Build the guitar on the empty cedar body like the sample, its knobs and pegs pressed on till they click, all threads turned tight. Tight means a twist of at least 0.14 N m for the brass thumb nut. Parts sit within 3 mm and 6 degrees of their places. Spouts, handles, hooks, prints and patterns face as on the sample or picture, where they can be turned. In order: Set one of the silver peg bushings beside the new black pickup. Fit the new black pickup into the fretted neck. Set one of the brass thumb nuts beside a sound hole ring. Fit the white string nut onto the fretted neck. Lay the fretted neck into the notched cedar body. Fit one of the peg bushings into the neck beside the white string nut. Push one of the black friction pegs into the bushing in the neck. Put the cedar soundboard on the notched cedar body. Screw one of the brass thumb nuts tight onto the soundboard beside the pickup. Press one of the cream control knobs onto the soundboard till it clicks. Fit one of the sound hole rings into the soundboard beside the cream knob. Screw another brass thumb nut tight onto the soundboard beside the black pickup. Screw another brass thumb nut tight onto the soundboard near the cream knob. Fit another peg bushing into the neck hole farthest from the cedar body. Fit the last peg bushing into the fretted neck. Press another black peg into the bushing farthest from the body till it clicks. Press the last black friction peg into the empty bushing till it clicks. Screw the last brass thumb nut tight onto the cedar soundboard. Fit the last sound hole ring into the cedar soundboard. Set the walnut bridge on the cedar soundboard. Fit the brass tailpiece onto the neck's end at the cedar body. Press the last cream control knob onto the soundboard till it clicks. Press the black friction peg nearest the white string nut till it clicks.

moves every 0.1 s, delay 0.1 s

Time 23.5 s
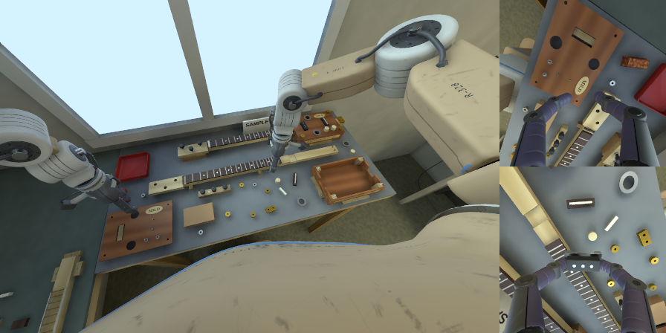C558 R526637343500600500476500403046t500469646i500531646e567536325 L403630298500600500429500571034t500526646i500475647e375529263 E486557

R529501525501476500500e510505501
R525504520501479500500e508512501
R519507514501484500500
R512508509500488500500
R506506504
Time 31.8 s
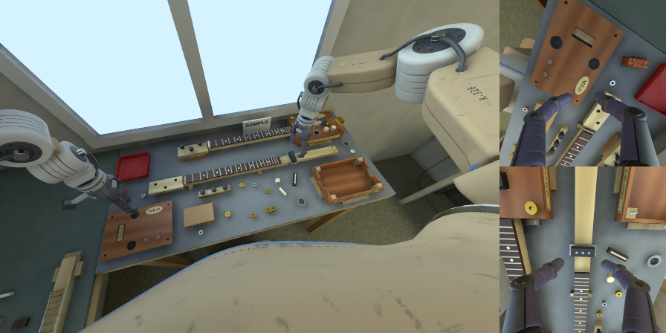C558 R547637360500600500524500403058t500463646i500537646e577538324 L403630298500600500429500571034t500526646i500475647e375529263 E486557

hold
B500497500
B501488500
B502476500
B502463499
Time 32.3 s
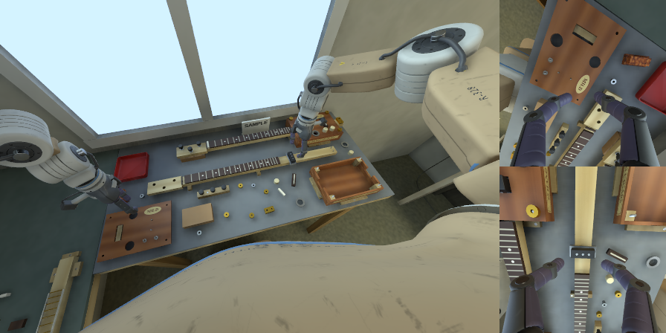C558 R547637360500600500524500403058t500463646i500537646e578538324 L404630298500600500429500571034t500526646i500475647e376529263 E486557

B503452499
B504444499
B504438499
B504436499
B504437499
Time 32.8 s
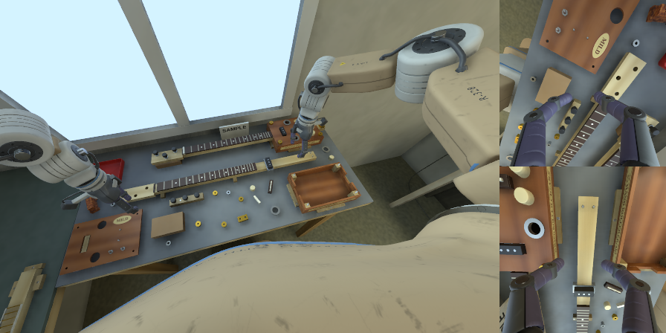C558 R547637360500600500524500403058t500463646i500537646e577538324 L403630298500600500429500571034t500526646i500475647e375529263 E486557

B504440499
B503447499
B503455499
B502467499
B501480500
